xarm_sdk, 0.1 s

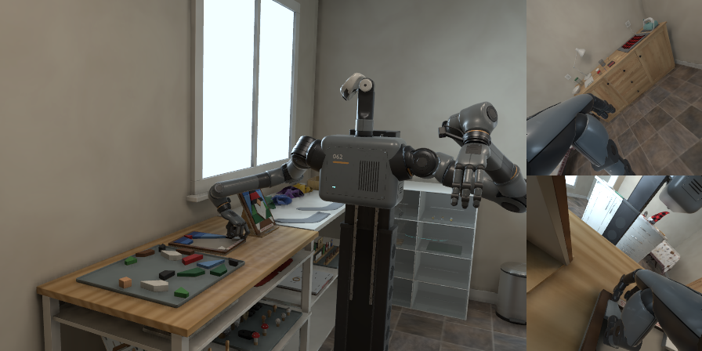R 12 -552 17, 0 0 -100, 3 100 0, 12, tips 17 26 108, 26 65 109, 6 44 65, -13 42 58. L 480 371 397, 0 0 -100, -100 0 0, 96, tips 17 13 122, 29 -106 123, 6 -107 125, -18 -107 121. Base. Camera 1663 438 603, -87 -46 -15, -47 88 3
right.set_servo_cartesian([12.2, -552.4, 17.4, -180.0, 0.2, 178.2])
right.set_gripper_position(109)
right.move_thumb(16.9, 25.8, 107.9)
right.move_index(25.6, 65.1, 109.1)
right.move_middle(5.6, 44.1, 65.5)
right.move_ring(-13.5, 42.1, 58.1)
left.set_servo_cartesian([479.6, 370.8, 397.2, 180.0, 0.0, -90.0])
left.set_gripper_position(850)
left.move_thumb(16.9, 12.7, 121.9)
left.move_index(29.1, -106.0, 123.5)
left.move_middle(5.6, -106.9, 124.6)
left.move_ring(-18.0, -107.0, 121.0)
base.move(0.0, 0.0, 0.0)

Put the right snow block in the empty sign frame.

right.set_servo_cartesian([11.7, -551.9, 17.2, -180.0, 0.1, 178.2])
right.set_gripper_position(76)
right.move_thumb(18.3, 28.6, 106.6)
right.move_index(25.6, 63.1, 108.1)
right.move_middle(5.6, 44.1, 65.8)
right.move_ring(-13.2, 41.4, 58.9)
left.set_servo_cartesian([479.5, 370.7, 397.3, 180.0, 0.0, -90.0])
base.move(0.0, -0.1, 0.0)
